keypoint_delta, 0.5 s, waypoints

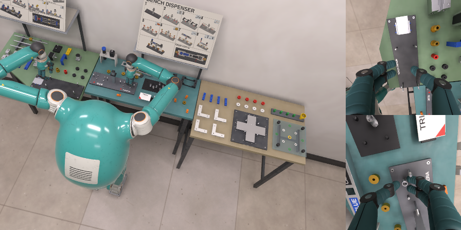R -63 1623 1123, 0 100 -1, -36 -1 -93, 13, tips 0 -16 145, 12 15 147, -12 15 146. L -560 1513 1058, 0 100 0, 39 -1 92, 30, tips 0 24 146, 12 -23 146, -12 -23 146. Base. Camera 2462, 12 87 48, 99 -13 0

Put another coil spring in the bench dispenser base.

R542483524509501501492501500t500500500i500500500m500501500 L500500500498500495502500504t500500500i500500500m500500500 B500500500
